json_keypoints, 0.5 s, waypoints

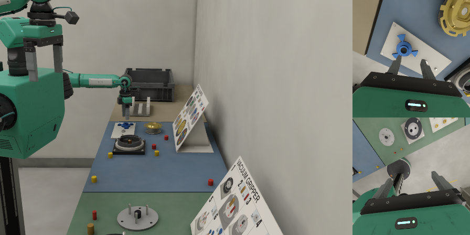R 393 -367 549, 0 0 -100, 0 -100 0, 110. L 227 701 81, 0 -1 -100, 60 -80 1, 54. Base. Camera 914 -1219 743, -19 93 -31, 98 21 3
{"right": {"points": [393.3, -367.6, 669.0, 393.0, -302.5, 549.1, 393.1, -432.5, 548.9]}, "left": {"points": [226.8, 701.9, 201.4, 248.8, 671.6, 81.5, 204.4, 730.4, 81.2]}, "base": [0.0, 0.0, 0.000]}

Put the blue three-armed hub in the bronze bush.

{"right": {"points": [392.9, -367.7, 668.9, 392.8, -302.5, 549.0, 392.8, -432.5, 548.7]}, "left": {"points": [216.2, 726.3, 183.3, 239.6, 697.0, 63.5, 192.4, 753.6, 63.1]}}
